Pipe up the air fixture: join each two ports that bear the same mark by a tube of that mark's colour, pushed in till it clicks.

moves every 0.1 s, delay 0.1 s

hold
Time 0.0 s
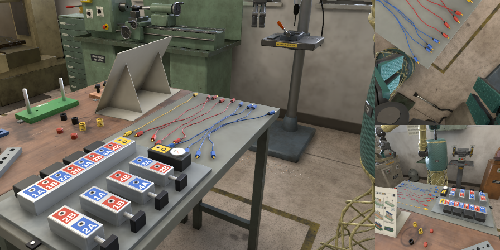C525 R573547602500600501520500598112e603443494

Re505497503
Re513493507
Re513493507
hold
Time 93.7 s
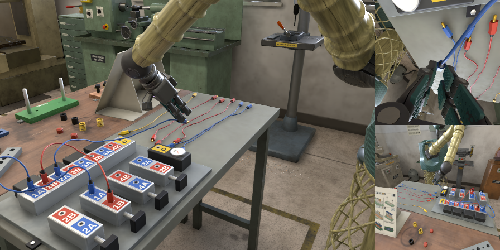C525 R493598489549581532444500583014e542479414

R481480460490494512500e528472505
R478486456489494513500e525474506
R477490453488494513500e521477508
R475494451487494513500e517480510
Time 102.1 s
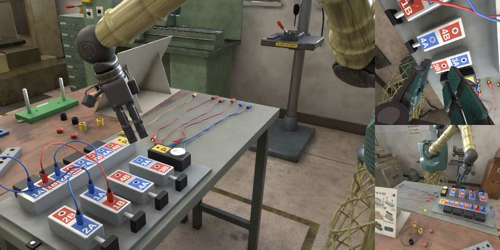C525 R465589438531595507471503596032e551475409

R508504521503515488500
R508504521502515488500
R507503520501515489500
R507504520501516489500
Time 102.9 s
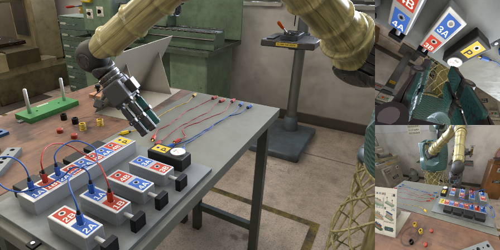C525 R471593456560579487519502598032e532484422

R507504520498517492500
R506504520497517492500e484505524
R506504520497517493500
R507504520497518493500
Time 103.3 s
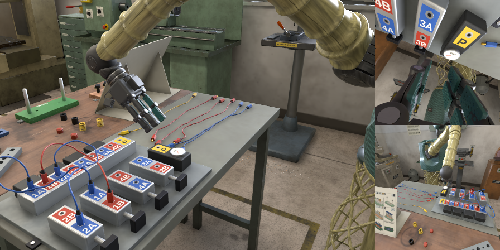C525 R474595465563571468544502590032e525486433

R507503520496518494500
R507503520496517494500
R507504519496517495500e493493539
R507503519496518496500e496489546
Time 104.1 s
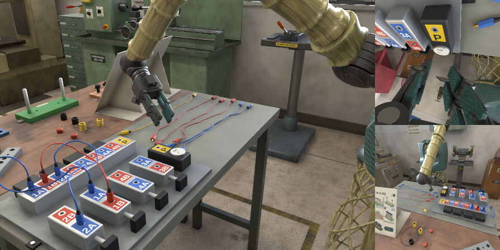C525 R480599482544555429584501553032e518483463

R508503519496518498500
R508503519495518498500e500497526
R508504518495518499500e500498525
R508505518496518499500e501498525
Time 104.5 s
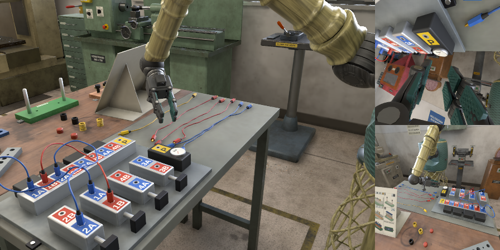C525 R483600491524548416596501528032e518482475

R508504517496518499500e502497525
R508504517496518499500e502498526
R508505517496518500500e503499525
R508506517496519500500e503500525
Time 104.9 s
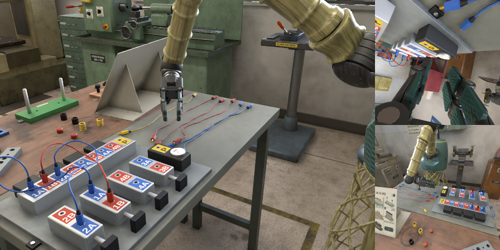C525 R486603499500542409600501500032e518481486

R508506517496519500500e503500525
R508506516496518501500e504500524
R509507515496518501500e504501524
R509507515496518501500e504502524
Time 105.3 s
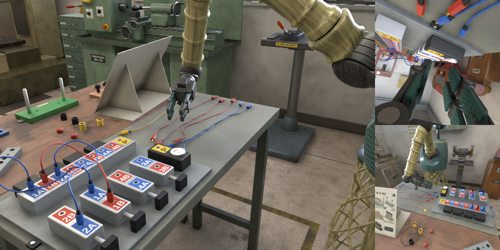C525 R489606506474536411596501472032e520481497

R508509514496519501500e503503524
R508512513497519502500e502506525
R507517512497518502500e500510527
R506521509497515502500
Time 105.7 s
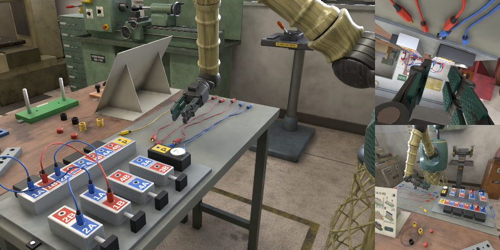C525 R493611512449530420584501446032e521482508

R503524504498510501500
R501520500500505500500
R501509499500502500500
hold
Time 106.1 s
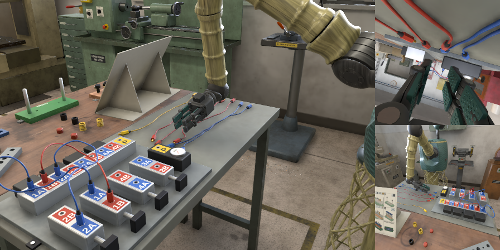C525 R494620514438528427576500436032e520489519

hold
hold
hold
R497505496501500500490
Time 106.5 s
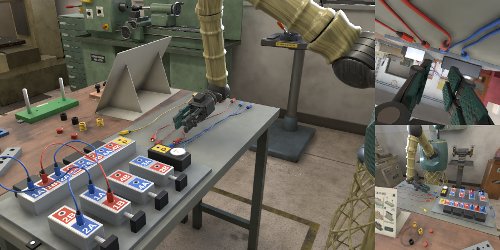C525 R494620514438527427576500435032e520490519

R494511493
R495514493500499500500
R497515496
R499514498e495512505
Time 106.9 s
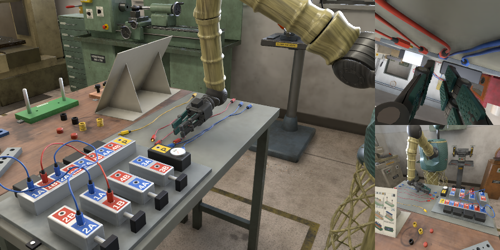C525 R492625512439528426577500436022e519492521

R500511499e495510503
R501506499
R501502500
R501500500
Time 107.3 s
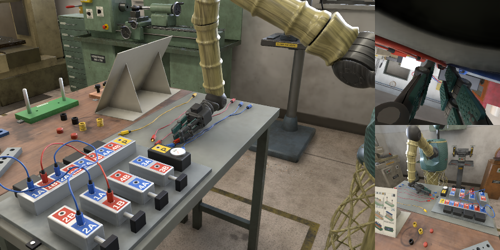C525 R492629511439528426577500436022e517497523

hold
R501500500500500500478
hold
hold
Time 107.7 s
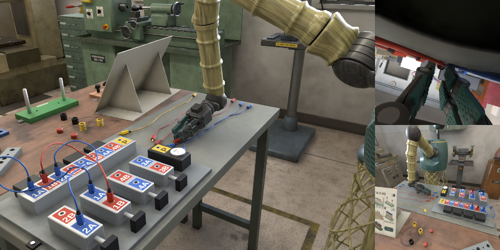C525 R492629511438527426577500436015e517497523

hold
hold
hold
R496488497502499499500
R493476495503498498500
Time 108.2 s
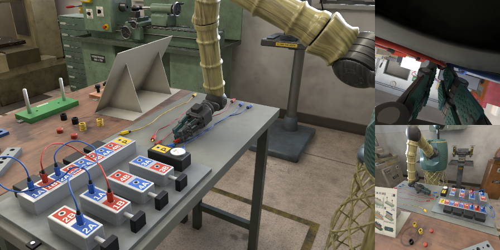C525 R492629511439527426577500436014e517497523

R491469492507494495500
R491468490510490493500e506465443
R489469488512489492500e505470436
R487473487513489492500
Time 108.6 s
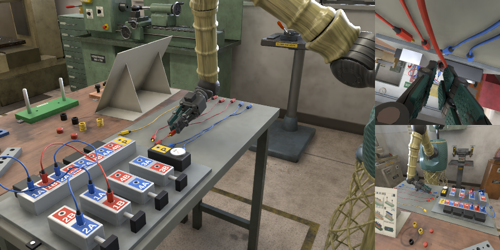C525 R487617510447539424582500443014e520483505

R485477487514488492500
R482481487514488493500
R478485487513488494500e503497447
R476489486513488494500e502502448
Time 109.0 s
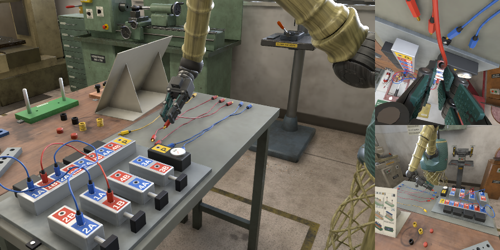C525 R481606503466560427591500458014e523475479

R476492484514488495500e502505450
R477492481514488497500e502508453
R478494481514488497500e501511455
R477497482514488497500e501514458
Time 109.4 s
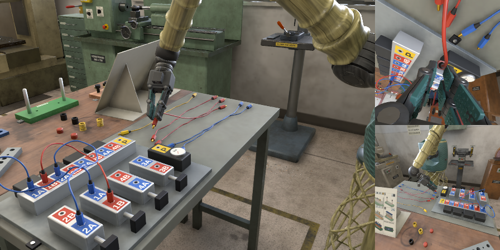C525 R470603497485576436597500476014e524477457

R476501483514487498500e500517460
R477502483513487500500e500518462
R478501482513487500500e501518465
R479502483513486501500e502519467
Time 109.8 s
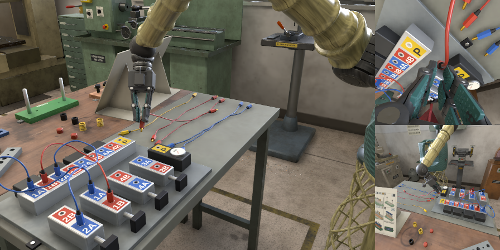C525 R460602489498588452600499495014e524484439

R479503483513486501500
R480504483513486502500
R480503482512486503500
R482503481511485503500e505519471
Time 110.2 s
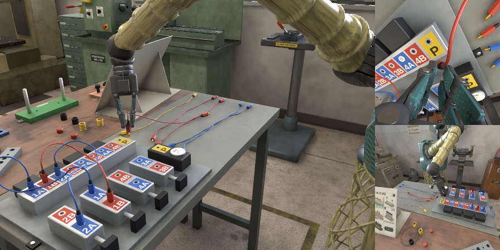C525 R450604482506596471599499517014e525492425

R482503481511485504500
R482503480511485504500
R483503480511485505500
R484503479510484506500e510515474
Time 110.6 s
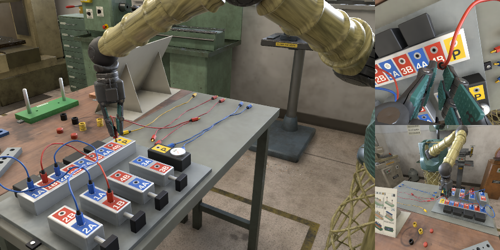C525 R442605473506599489592499539014e527500414

R485503479510484506500
R484502478509485506500
R485502478508485506500
R486503478508484507500e512510479
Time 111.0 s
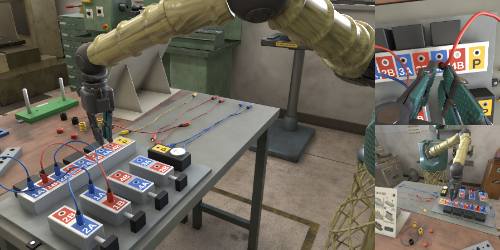C525 R435606465499600503582499557014e532506403

R486502477508484508500e514508479
R486502475507484508500e513508481
R485502473505485507500e511508484
R483502471504488506500
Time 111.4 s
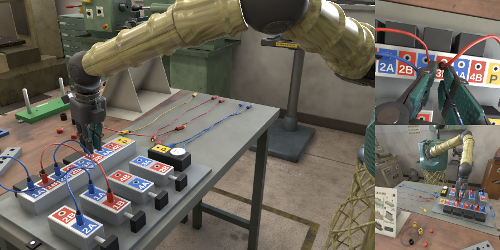C525 R428608454486598514564498577014e537509395

R483501473503493504500
R486500476
R492500487
hold
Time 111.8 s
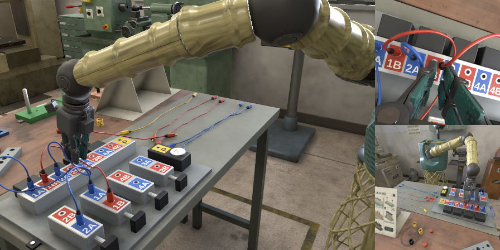C525 R421609442478596517554498584014e539513391

R500499500
hold
hold
hold
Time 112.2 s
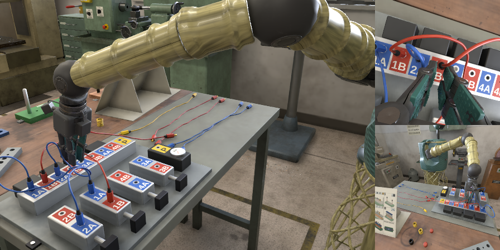C525 R420609441478596516555498584014e539513391

hold
hold
hold
hold
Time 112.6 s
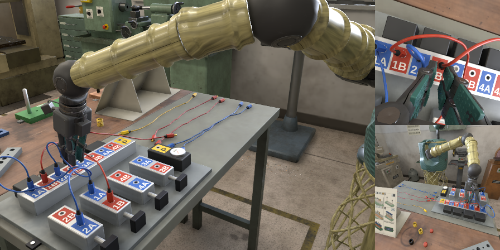C525 R420609441478596516554498584014e539513391

hold
hold
hold
R501500500
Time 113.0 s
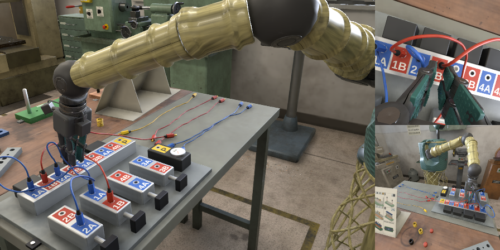C525 R420609441478596516555498584014e539513391

hold
R501501501
R501503501
R501505500
R500505500
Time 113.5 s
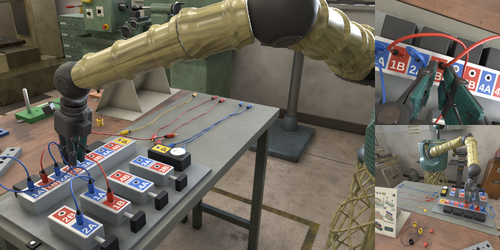C525 R420610441478596516554498584014e538514391

R500505500
R500504500
R501504500e500505498
R501504500
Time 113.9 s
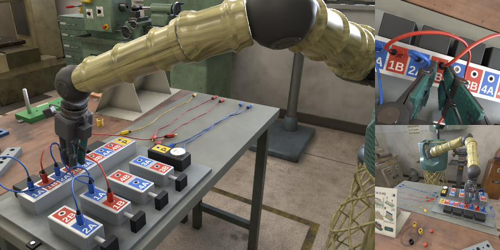C525 R420611441478596516554499584014e538514391

hold
R500503500
hold
R500504500
R500507500
R500511500
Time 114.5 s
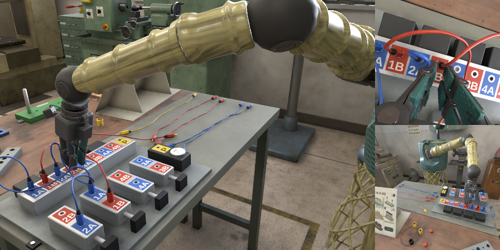C525 R420612441478596516555498584014e538516390

R500515500
R500517501
R500519501
R500522501
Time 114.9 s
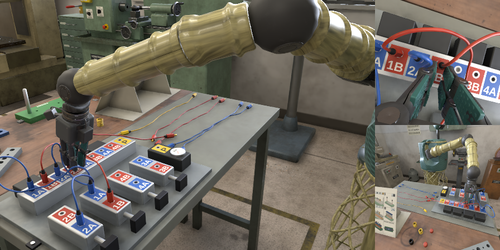C525 R420613441476596517554499584014e538516390

R500523501
R499521501
R499515501
R500509501
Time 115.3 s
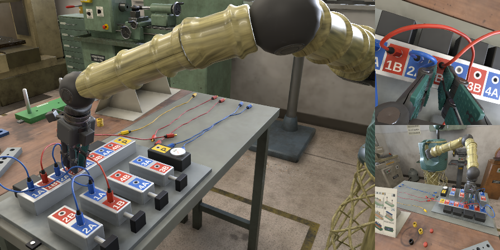C525 R420614441475595518554499584014e538517390

R500504501e496501503
R500500501e498500502
R500498501
hold
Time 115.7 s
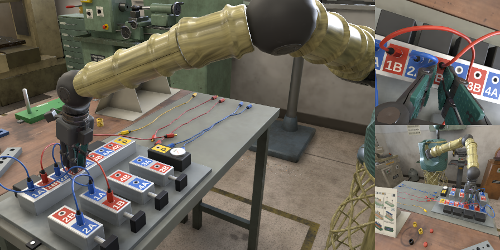C525 R420614441477596517554498584014e538517390

R501498500
hold
hold
R501498500500500500510
R501498500500500500507
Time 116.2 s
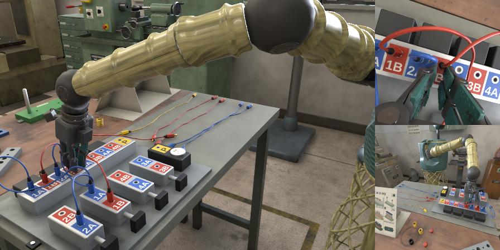C525 R420614441478596516554499584014e538516391

hold
hold
R502494499
R504483497
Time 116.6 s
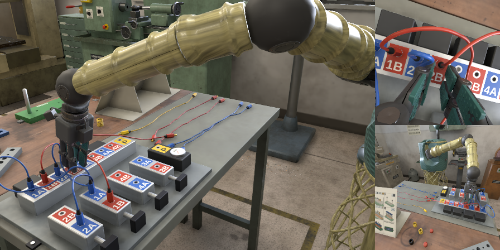C525 R420614441478596516554499584022e538516391

R507470495e512486495
R510462494e516482494
R513466498499499498500e513480499
R514477507498497496500
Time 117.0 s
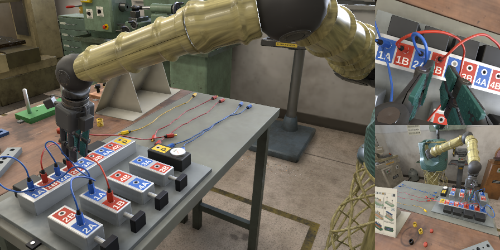C525 R423602440478596516554499584022e543510389

R517488518496495493500
R521494527493493489500
R524497532492491486500e482476534
R524500533492490485500e480482534
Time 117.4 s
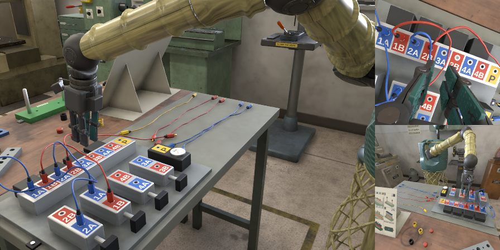C525 R429596445485598510549498587022e542499396

R522502533493490485510e479487535
R522502534494491484500e478491536
R522503535494491484500e477495535
R521503534494490484500e477499533
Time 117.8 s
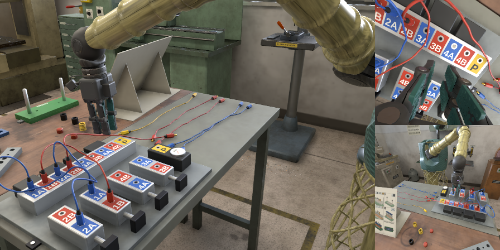C525 R441596461509600498535499594022e534492411

R521504533495490484500
R521504533496490483500
R520504534497490483500
R520504533498491484500e481513522
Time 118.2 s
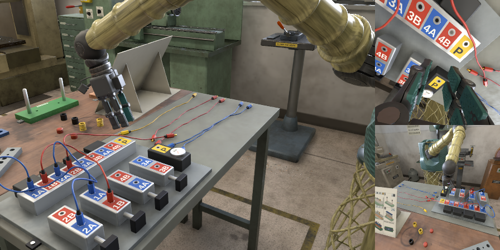C525 R450598476533594493520500598032e525492425

R520505532498491484500e482516519
R520505531498490483500e482518518
R520505532499490483500
R519506532500491484500
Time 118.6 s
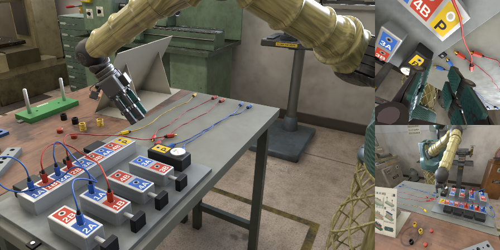C525 R459600490556583497506500600032e517498434

R520508531501491484500
R519508530501490483500e486525508
R519510529502490483500e487529504
R519513528502490484500e487530503
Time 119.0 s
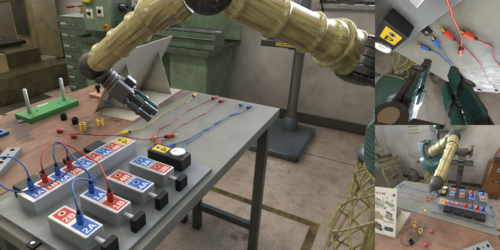C525 R467603504575566506491500600032e510507440

R516516525502491485500
R513520520503492486500
R509524513503493489500
R504525505502496494500
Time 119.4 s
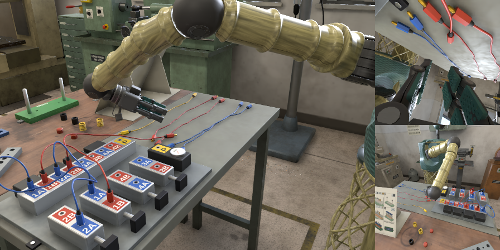C525 R474610515586547519479501598032e505521441

R502519501501498497500
R501509500
hold
hold
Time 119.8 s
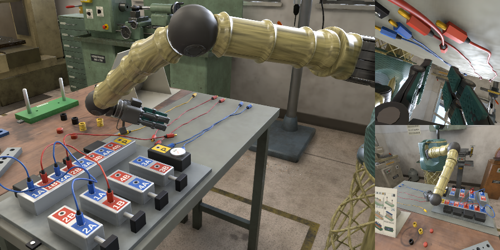C525 R475619517589540523475501597032e503529441

hold
hold
R506504499500493501490e505500485
R510509499500487501500e509500474
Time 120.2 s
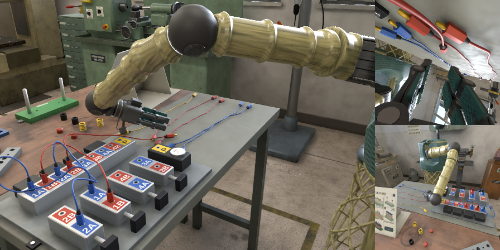C525 R475619517588541523475500597032e503529441

R510511498500486501500
R508513499500488501500
R505514501500493501500
R502513500
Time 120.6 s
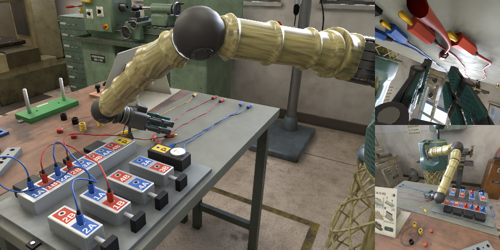C525 R478623517582542539457500590032e506529432

R500508499
R500503498
hold
R501499500
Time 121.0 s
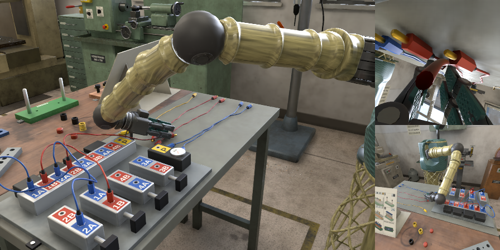C525 R479628517581542541455500589022e506531431

R501499501500500500478
hold
hold
hold
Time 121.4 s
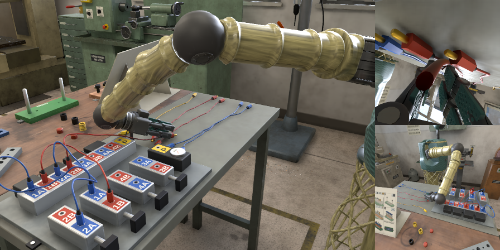C525 R479627517581542541455500589015e506531431

hold
hold
R499488497500500501500
R498476494499500502500
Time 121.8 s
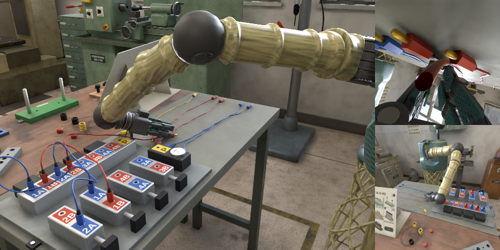C525 R479627517581542540455500589014e506531431

R498464491497500506500e512464494
R499457490495501511500e518451494
R499456488493501514500e523444495
R498459486492501515500
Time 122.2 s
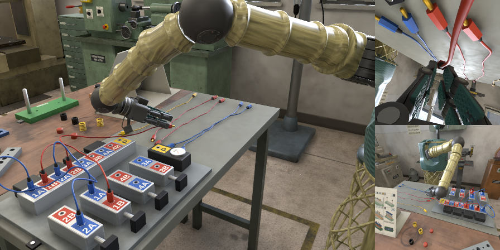C525 R477614513577551538456500590014e511516429

R495463482492501516500
R493468477493501516500
R491472471493501516500
R489477466492501516500e529463494
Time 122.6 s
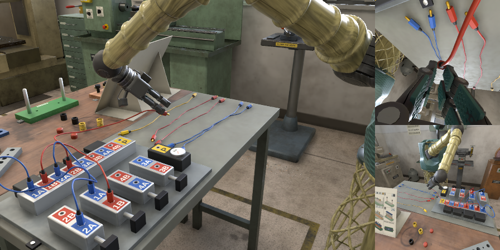C525 R475598506562572530457500590014e523492429

R487482463492502517500e528468493
R486487461492502517500e527471494
R485491458492501516500
R483493455493501516500
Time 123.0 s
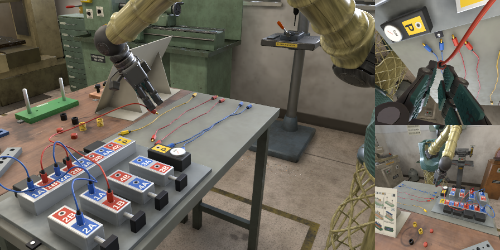C525 R470590490542588520459499591014e535478426

R482495453493502517500
R481497451493502517500e523485490
R481497451493502516500e520489489
R481497450493503515500e519491489
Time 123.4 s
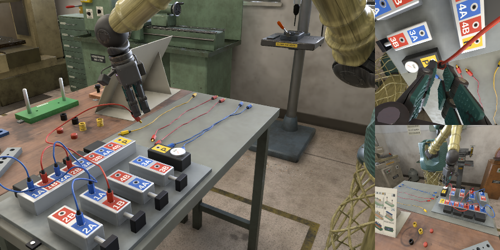C525 R462587470519598510461499592014e545470422

R480497450494503514500e516494489
R480497451495502513500e514497487
R480497451495502512500e513499486
R480498450495503511500e511502486
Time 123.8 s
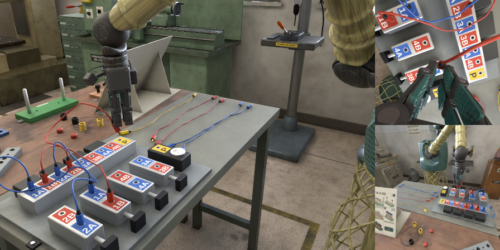C525 R453586448499600501464499593014e553468416

R480498451496503511500e510505485
R479498451496502510500e509506483
R479499451497502510500
R479501451497503509500
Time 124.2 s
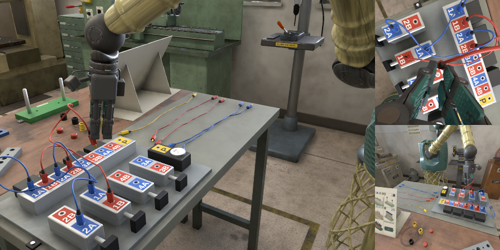C525 R444585427483598495468499595014e557470409

R480505453497503509500
R481510456498502508500e501518481
R486518467498501505500e496520484
R491525479499501503500
